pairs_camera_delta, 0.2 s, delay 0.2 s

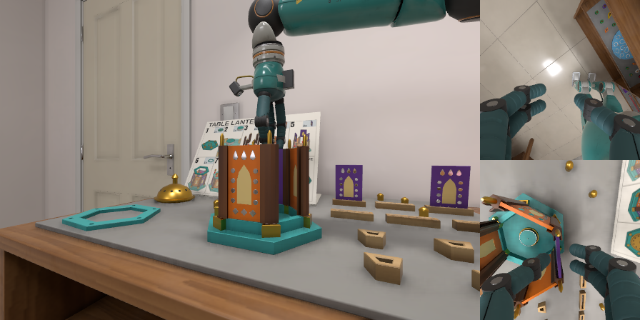R 59 -29 407, 3 100 8, 42 -9 91, 24, tips 0 -21 145, 12 20 146, -12 20 146. L -389 -111 -17, 0 100 0, 91 0 42, 35, tips 0 27 145, 12 -25 146, -12 -25 146. Base. Head -25 0. Camera 124, 0 -100 0

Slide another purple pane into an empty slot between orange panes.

R: position x=+38 y=-48 z=+22 rotation rx=+0.3 ry=+0.2 rz=-0.2 grip=+1 thumb thumb_x=+0 thumb_y=+0 thumb_z=+0 index index_x=+0 index_y=+0 index_z=+0 middle middle_x=+0 middle_y=+0 middle_z=+0 | L: position x=+0 y=+0 z=+0 grip=+1 thumb thumb_x=+0 thumb_y=+1 thumb_z=+0 index index_x=+0 index_y=-1 index_z=+0 middle middle_x=+0 middle_y=-1 middle_z=+0 | base forward=+0 left=+0 turn_left=+0.0
